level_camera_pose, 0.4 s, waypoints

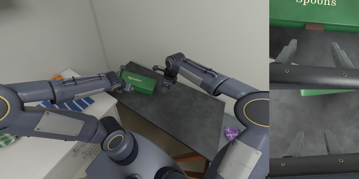R 198 498 404, 5 99 11, 38 -12 92, 40. L -51 499 409, 22 82 53, 93 0 -38, 68. Base. Camera 629, 0 79 61, 100 0 0
R550624351505599511538488592040 L487625352522582553593500462068 B500500500

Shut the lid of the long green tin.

R550625351505599511538488592040 L487624351521583552593500462068
